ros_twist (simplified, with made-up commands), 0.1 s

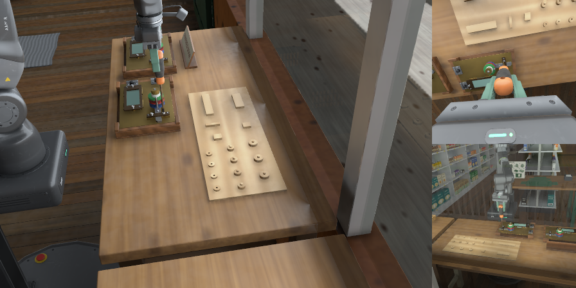R 473 108 203, 0 0 -100, -8 -100 0, 31. Base. Camera 480 -1080 815, 10 79 -61, 99 -16 -4

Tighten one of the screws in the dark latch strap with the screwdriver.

twist: {linear: {x: 0.004, y: -0.006, z: 0.001}, angular: {x: 0.00, y: 0.01, z: 2.13}}
gripper: {position: 0.000}
cmd_vel: {linear: {x: 0.000, y: 0.000}, angular: {z: 0.00}}
